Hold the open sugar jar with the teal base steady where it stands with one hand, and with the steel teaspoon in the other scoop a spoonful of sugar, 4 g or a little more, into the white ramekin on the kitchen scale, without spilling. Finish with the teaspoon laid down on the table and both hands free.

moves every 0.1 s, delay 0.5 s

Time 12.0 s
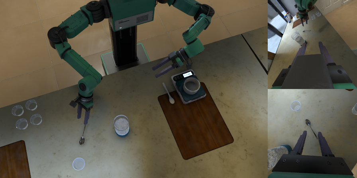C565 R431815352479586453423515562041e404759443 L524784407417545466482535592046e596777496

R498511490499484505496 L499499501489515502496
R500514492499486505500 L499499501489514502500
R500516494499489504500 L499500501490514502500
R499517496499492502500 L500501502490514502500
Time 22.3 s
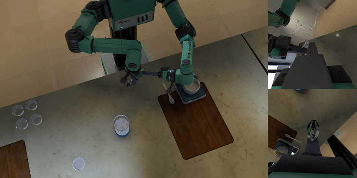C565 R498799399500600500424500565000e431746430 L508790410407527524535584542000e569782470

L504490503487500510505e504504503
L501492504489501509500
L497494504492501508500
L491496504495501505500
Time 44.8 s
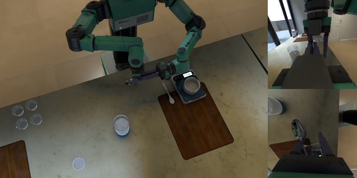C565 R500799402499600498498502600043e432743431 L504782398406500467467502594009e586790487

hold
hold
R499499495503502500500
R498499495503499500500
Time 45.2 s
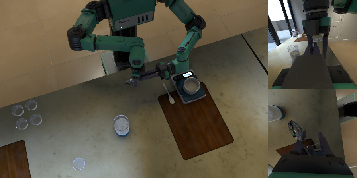C565 R501799401499600498514502599044e433743431 L504782398406500466466502594009e586789488

R497498496502495501500
R496498497502491501500
R496499498502488501500
R496499497502486500500
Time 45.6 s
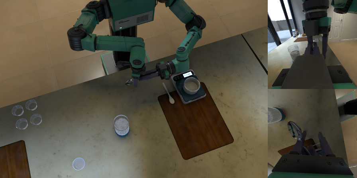C565 R502798401499600498517502598044e433743431 L504782398406500466466502594009e586789488

R496499496502486500500
R496499496502485500500
R496499496502485500500e502501499
R497499495501484500500e503500499
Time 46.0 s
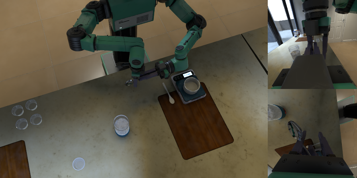C565 R501798401498600498508502600045e433743431 L504782398407500463463502593009e587789489

R496499495501484501500e503501499
R496499496502484501500
R496500495502485501500
R496500495501484500500
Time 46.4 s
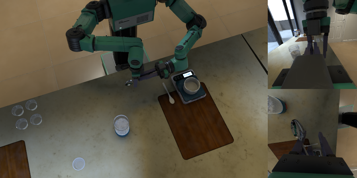C565 R499798401499600499490501599045e431744430 L504782398407500462462502593009e587789489

R496499496501484500500
R496499495502485501500
R497499496502485500500
R497499496501486500500
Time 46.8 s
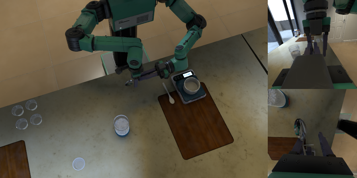C565 R498798401498600498471501596045e431744431 L504782398408500462462502592010e587790489

R496499495501486501500
R496499495502486501500
R496499496502487500500
R497499496501488500500
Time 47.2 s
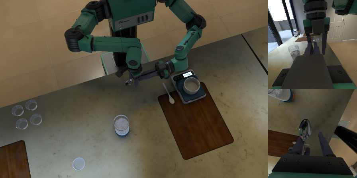C565 R497798400499600498452501588045e430745431 L504782398407500463463502593009e587789489

R497499496501491500500e501499500
R498499497501494500500
R498499497501496500500
hold
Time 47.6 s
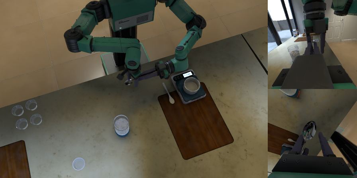C565 R496798400499600498435501576046e429746431 L503782398407500464464502593009e587789489

hold
R499499497502503500500
R500499497502505500500
R500499496501509499500
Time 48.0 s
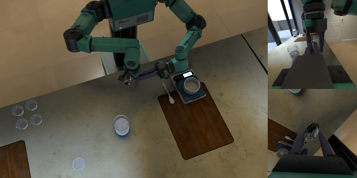C565 R496798399499600497426501568046e428746431 L503782399406500465465502594009e587789489

R501499496501512499500
R501499496501514500500
R502499495501515500500
R502499495501516500500
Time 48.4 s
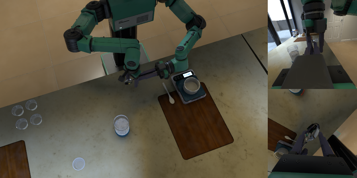C565 R496798399498600498427500568046e429746431 L503782398406500466466502594009e586789488

R502499496502517500500
R502499496502516500500
R501499496502515500500
R501499496502513500500
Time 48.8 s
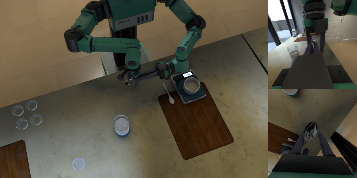C565 R497798399499600497437501577045e429746431 L504782398406500466466502594009e586789488

R500499495502510501500
R500499495502507501500
hold
hold
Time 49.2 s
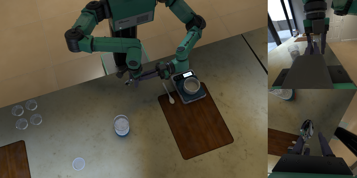C565 R498798400499600497452502588044e430745431 L504782398406500465465502594009e586790488

hold
R499496501e502495501
R499493501500501500493
R500490502501501501500
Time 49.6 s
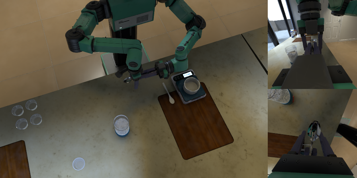C565 R498798398499600498462501592048e431745430 L502782400405500468468501595008e586790488

R501486502501502501487
R501483502501502501500
R500480502501502501495 L500499501
R500481502501502501500
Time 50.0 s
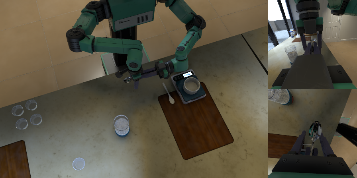C565 R498797398499600499463500593048e432745430 L502782400405500469469501595008e586790488

R500484502502502501500
R500489502
R500493501
R500496501
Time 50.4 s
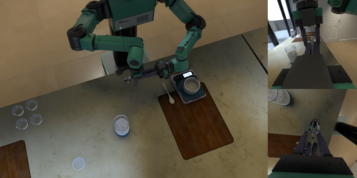C565 R499791399497600501465498594030e433742431 L503782400405500469469501595008e586790488

R500498501500501500497
R500499501500501500497
hold
R499499501500499500473
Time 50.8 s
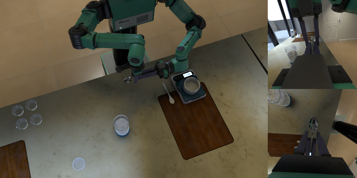C565 R499786399496600503467496594030e436740431 L503782400405500469469501595008e586790488

hold
hold
hold
hold
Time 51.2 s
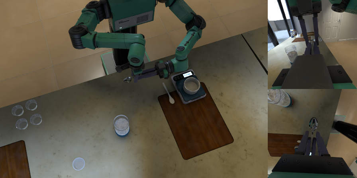C565 R499785399496600503468496595027e436740431 L503782400405500469469501595008e586790488

L500499501500500500520
hold
hold
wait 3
L502499502
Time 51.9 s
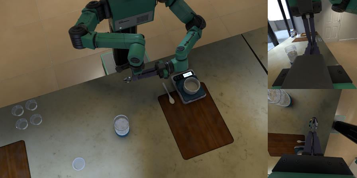C565 R499785399496600503467496594004e436740431 L502782400405500468468501595008e586790488

L506499504
L513499506
L521500508
L527500510499500500500
L531499512498501500500e510497515
L529499512496502500500
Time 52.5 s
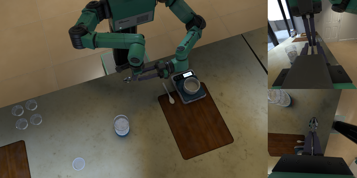C565 R499785399496600503467496594004e436740431 L503782400405500468468501595028e586790488

R500500501499499500500 L523498509493503499500
R500500501499496500500 L514498506490504499500
R499500501500494499500 L507498504486505499500
R499499501500492499500 L502498502484506498500
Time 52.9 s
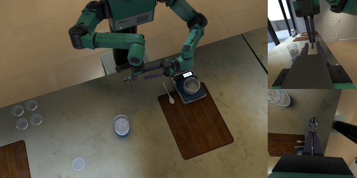C565 R499785399496600503467496594004e436740431 L512782403405500468468502595028e589790493

R499499501499490499500 L499498502483506498500
R499499501499489499500 L499498502482506498500
R499500501499488499500 L499499502482506498500
R499500501499488499500 L499498502483506498500
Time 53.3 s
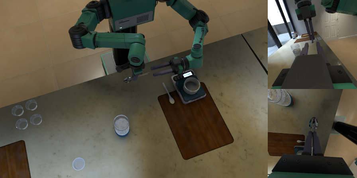C565 R499785399496600502465496594004e436740431 L522781407404498472472511595028e591790497

R500500501500488499500e499499501 L499498502483506498500
R500499501500488499500 L499498502482506498500
R499499501499489499500 L499499502482506498500e491495485
R499499501499490499500 L499498502483506498500
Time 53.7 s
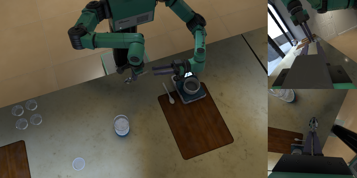C565 R499785399497600501452498588004e435741431 L523781407402495481481536591028e587792492

R500499501499491499500 L499498502483506498500
R500500501500493499500 L500499502483505498500
R499500501500495499500 L500500502482505498500
L500499502482506498500
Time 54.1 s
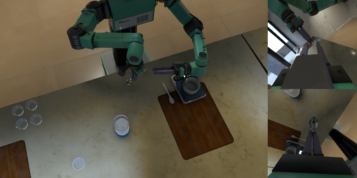C565 R499785399499600500436499577004e434741431 L523781408400494492490560579028e583793487

L499499502483506498500
L500499502483506498500
L500499502482506498500
L498500502483506498500
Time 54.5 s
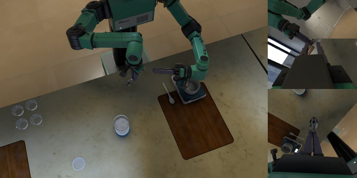C565 R499785399500600499427501568004e433741431 L523780408400496502498579562028e579790481

L496500503485505498500
L493500504487504499500
R500499502 L488501504490503499500e497497497
L482501505494502499500
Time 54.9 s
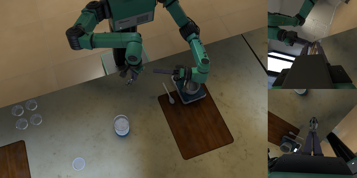C565 R499785399501600499425501566004e432742431 L523780408401500512505592538028e575787475

L478500506
L477501507
L479501506500500500500
L484501505
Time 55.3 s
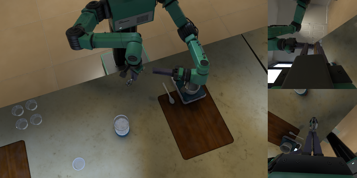C565 R499785399501600499425501566004e433742431 L522781409402506519509598515028e572784472

L489500504
L494500502
L497499502
R500499501
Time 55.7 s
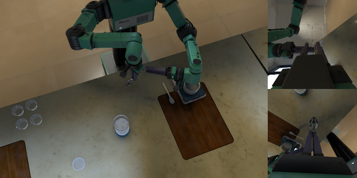C565 R499785399501600499425501566004e433742431 L513782411402508520510599510028e571787473

hold
L500499501500500500472
hold
hold
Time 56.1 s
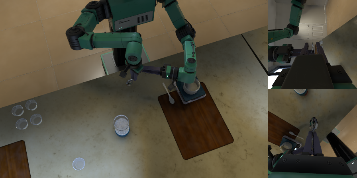C565 R499785399501600499425501566004e433742431 L508782412402508521510599510028e570789473

hold
hold
hold
R500499501500500500524
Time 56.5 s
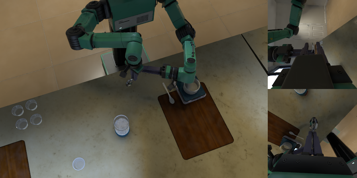C565 R499785399501600499425501566004e433742431 L507782412402508521510599510017e570789473

hold
hold
hold
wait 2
R500496502
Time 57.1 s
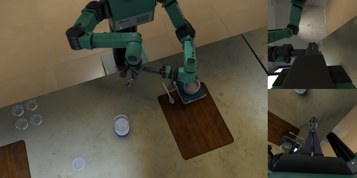C565 R499785399501600499425501566005e433742431 L507782412402508521510599510002e570789473

R500491502
R499483501
R498475501
R494470499
R487468497e501483507
R478473494500500501504e494480511 L499499500500499500500
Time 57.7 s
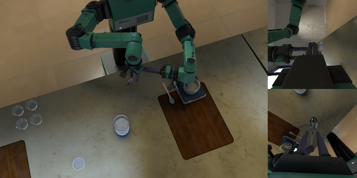C565 R499785399501600499425501566028e433741431 L507782412402508521510599510002e570789473

R468482491e487486511 L496499498501497500500
R460490487500500500508e481497508 L492499494503494500500
R455496485e478501508 L488498489504490500500
R457499485499500500503e480500508 L485497484506487500500
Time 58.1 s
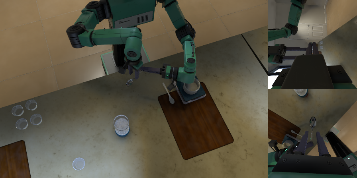C565 R498775399501600499425501566028e434738432 L507782412402508521510599510002e570789473

R463499488e484502506 L482496481507485500500
R472499492 L481496480508483500500
R481499495500500501500 L482497480508482500500
R489499497 L482497479508482500500e504502504
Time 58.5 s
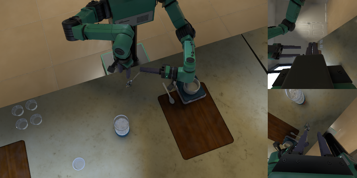C565 R485767394501600499425501566036e428733437 L506782410402508516510599512002e570790474

L482497478508482500500
L482497479508482499500
L482497479508482499500
L482497479508482500500
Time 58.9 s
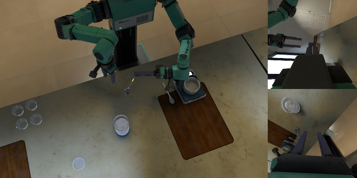C565 R468766388501600499425502566039e420734440 L498781402400508496507597525002e571793476

L483497480508482500500
L483496480508482500500
L483496480507482500500
L483496480507482500500
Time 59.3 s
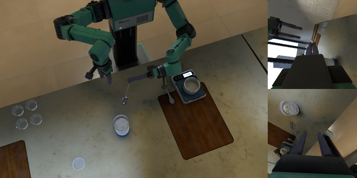C565 R466766387501600499425501566039e419734440 L490780392405511471500593537002e572793477

L482497481507482500500
L483498481508482500500
L484497480508482500500
L486497481507483500500
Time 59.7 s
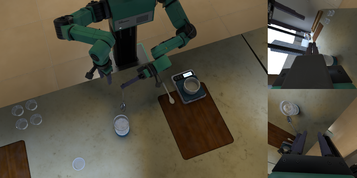C565 R466766387501600499425501566039e419734440 L482779382415517449489587547002e571789474

L488498484506484500500
L491499489505487500500
L495498493503492500500
L498498497502495500500
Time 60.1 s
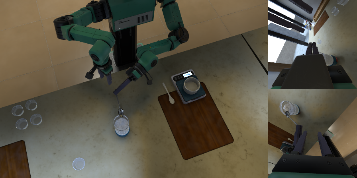C565 R466766387501600499425501566039e419734440 L474778374431524432477582553002e559791469

L500499500
hold
hold
hold
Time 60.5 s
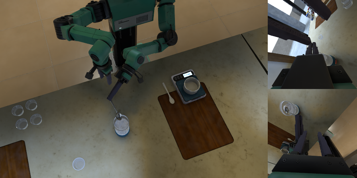C565 R465766387501600499425501566039e419734440 L468778366447531421465576554002e544790465

R495501499
R488504497500500500504
R478507494
R470510491500500500508
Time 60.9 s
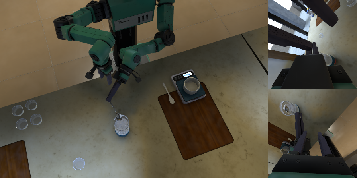C565 R466766387501600499425501566039e419734440 L467778365450533420463575554002e541789465

R462513487
R459515486499499501503e486510505
R464516486497497501500
R474515487495495501503
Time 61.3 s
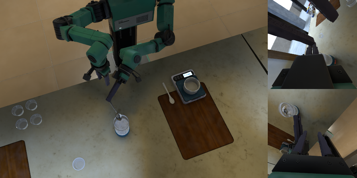C565 R462768386501600499425501566043e418735440 L467778365450533420463575554002e541789465

R486516489492492501500
R497516490490490501500
R505516492489488502500
R509516492488487502505
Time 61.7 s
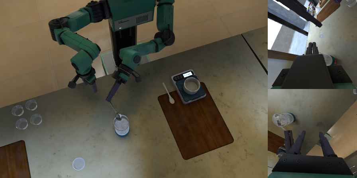C565 R445774380501600499424502565050e412740442 L467778365450533420463575554002e541789465

R511517492487487501500
R511516492487487501503
R511516492488486501500
R511516492488486501500
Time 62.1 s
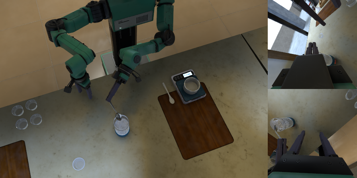C565 R440782374500599487416508554053e406745444 L467778365450533420463575554002e541789465

R512516492488486501500
R512515493487486501505
R511516493487486501500
R511516493487487501500
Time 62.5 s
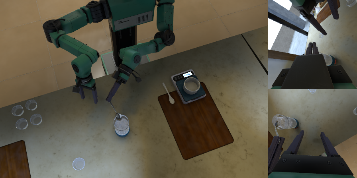C565 R444789370502595469407513534061e401750447 L467778365450533420463575554002e541789465

R512515493488487501500
R512515493488486501505
R512515493487486501500
R512515492487486500500
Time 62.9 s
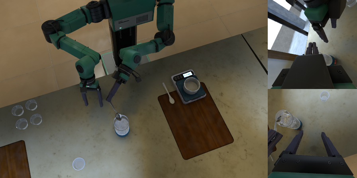C565 R449797366509588453402516511066e397755451 L467778365450533420463575554002e541789465

R512515493488486500500
R512515493487487501505
R512515493487487501500
R511514494488486500500
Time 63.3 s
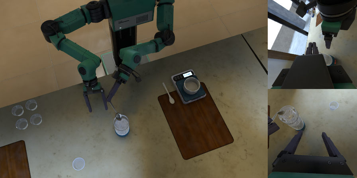C565 R454804362518578441402513488071e395760454 L467778365450533420463575554002e541789465

R510512494489486499500
R509510494490486497500
R508507495491485495500
R507505496492484494500
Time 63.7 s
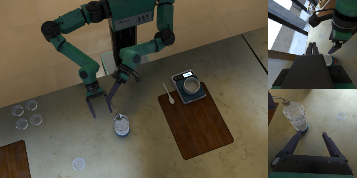C565 R460811359530567432406507466076e393763456 L467778365450533420463575554002e541789465

R506504497493484494500
R505503497494484493503
R505502497494484493500e509508489
R506502497493484493500e512510486
